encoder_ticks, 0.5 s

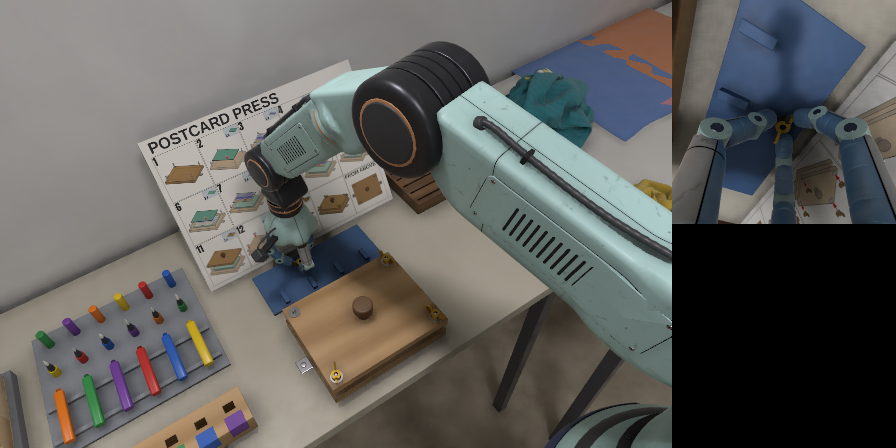R joints -19 65 66 -2 45 15, 590 208 800, 0 0 -100, 100 9 0, 20, tips 0 -17 146, 16 9 146, -16 9 146. Torso joints 319. Base. Camera 0 334 1559, 63 -22 -75, -42 -90 -8
1832,2782,2804,2025,2564,2223,20,0,-17,146,16,9,146,-16,9,146,319,0,0,2048

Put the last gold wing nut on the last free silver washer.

1832,2784,2802,2025,2563,2222,0,0,-12,146,12,7,146,-11,6,146,319,0,0,2048
